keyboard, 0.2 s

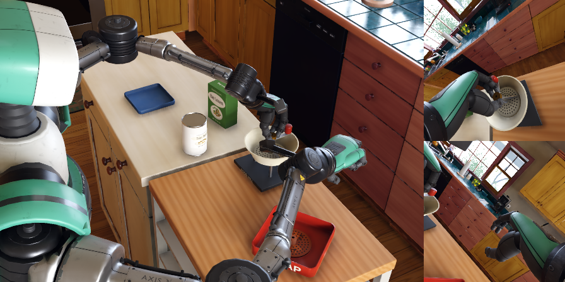R 287 751 885, 38 87 31, 59 -49 65, 43, tips 15 18 125, 24 75 125, 7 75 125, -10 40 66, -22 40 59. L 152 806 1082, 0 100 2, -72 1 -70, 12, tips 21 -33 124, 24 -62 125, 6 -58 124, -10 -40 60, -21 -40 54. Base. Camera 922, 0 61 79, 100 0 0

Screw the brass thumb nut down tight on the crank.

R> x1 L> e21 x12 thumb -3 4 3 index 0 -2 1 middle 1 -2 2 ring 0 -1 -1 little 0 -1 -1
